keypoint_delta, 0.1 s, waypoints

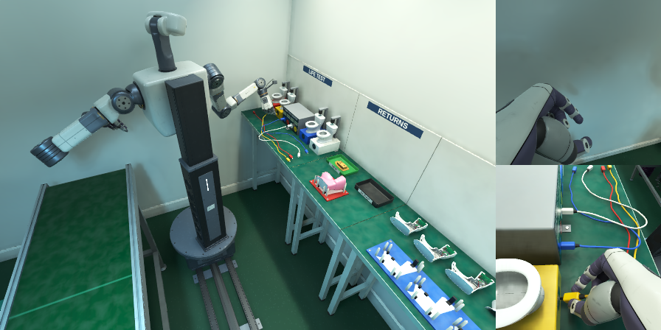R 170 851 1629, 47 85 22, 1 24 -97, 2, tips 12 34 124, 16 56 126, 7 45 63, -10 43 56, -22 42 51. L -731 769 1311, 51 82 26, 45 0 -89, 12, tips 15 -28 124, 15 -65 125, 6 -44 74, -10 -40 66, -22 -39 59. Base. Camera 894, -1 63 78, 100 2 0

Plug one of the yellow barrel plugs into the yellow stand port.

R503501502501501495501499504t504514496i502486495m500500500r500500500l500500500 L501500499501500498496499506t500500500i499499500m500500500r500500500l501500500 B500500500
